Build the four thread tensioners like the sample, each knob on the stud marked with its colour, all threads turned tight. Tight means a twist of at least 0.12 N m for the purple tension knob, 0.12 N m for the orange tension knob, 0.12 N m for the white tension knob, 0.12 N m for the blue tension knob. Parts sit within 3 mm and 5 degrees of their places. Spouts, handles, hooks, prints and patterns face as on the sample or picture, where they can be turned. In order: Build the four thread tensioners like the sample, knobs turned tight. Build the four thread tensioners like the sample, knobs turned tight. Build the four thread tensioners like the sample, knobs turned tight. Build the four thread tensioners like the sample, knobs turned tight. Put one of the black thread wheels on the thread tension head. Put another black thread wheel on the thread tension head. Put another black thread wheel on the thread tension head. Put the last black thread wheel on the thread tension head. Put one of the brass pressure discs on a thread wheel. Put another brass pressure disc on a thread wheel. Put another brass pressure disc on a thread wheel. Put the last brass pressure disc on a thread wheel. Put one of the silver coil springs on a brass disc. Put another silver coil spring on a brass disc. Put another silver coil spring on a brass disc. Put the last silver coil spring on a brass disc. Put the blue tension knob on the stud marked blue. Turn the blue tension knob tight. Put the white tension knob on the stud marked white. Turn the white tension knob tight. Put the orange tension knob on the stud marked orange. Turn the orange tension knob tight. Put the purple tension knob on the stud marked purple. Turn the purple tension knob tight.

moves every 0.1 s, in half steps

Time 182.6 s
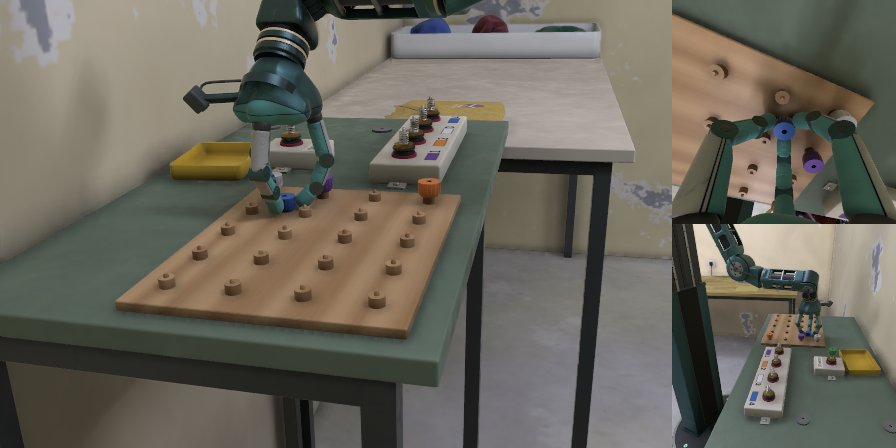C520 R482570459500600500541500591025t500480653i518510653m482511653e549502448

Rt500506498i493496497m507496497
hold
Rt500505498i493496497m507496497
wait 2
R500492500
R501482501500502500500
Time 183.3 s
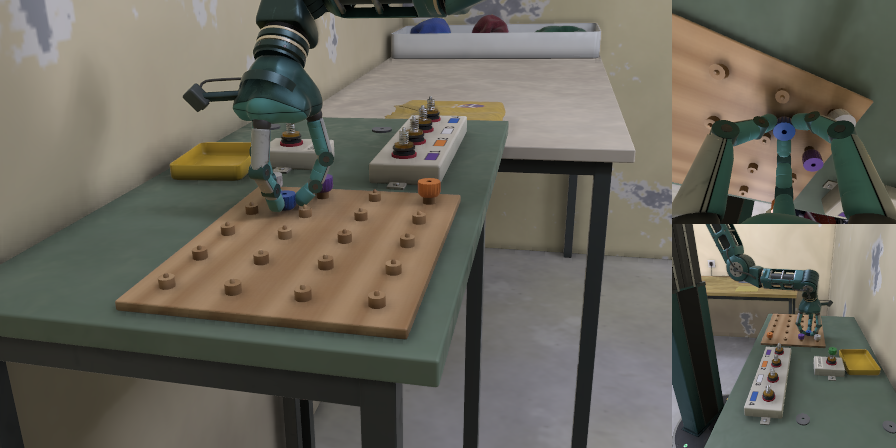C520 R482569459500600500541500591022t500481652i517510652m483510652e549503448

R506464511500506500500
R514448526500512500500
R526438546500518500500
R537440564500520500500
R546452580500522500500
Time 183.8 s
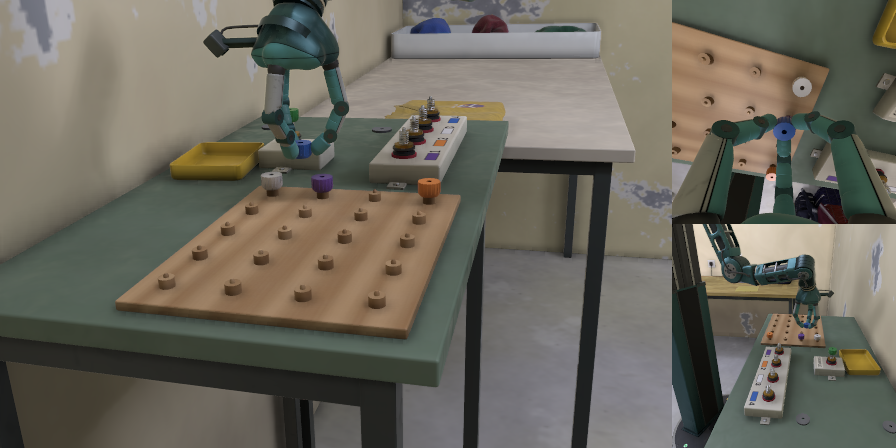C520 R488555470499600500553500584022t500481652i517510652m483510652e553504449

R552468591499522499500
R553484595500522497500
R554494598501522499500
R555500597501522499500
R553500595500522500500
